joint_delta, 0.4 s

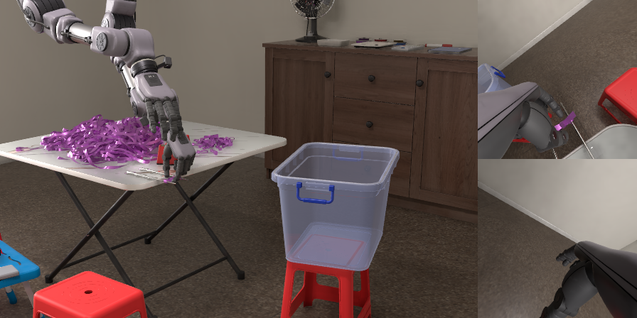R joints 29 -15 53 160 47 -168, 623 -4 784, 0 0 -100, 100 0 0, 96, tips 15 -12 123, 26 105 124, 5 106 125, -16 106 122, -40 102 103. L joints -9 -9 61 -20 -32 27, 304 185 564, -26 -12 -96, -93 -23 28, 13, tips 15 -27 125, 22 -66 126, 5 -43 74, -11 -40 66, -27 -37 59. Torso joints 502. Base. Camera 1993 -726 1114, -80 55 -25, 56 83 -1

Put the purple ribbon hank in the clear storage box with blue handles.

R500500499500500500500 L508502469487523518487t500490500i499511500m500500501l500500499 B500500500
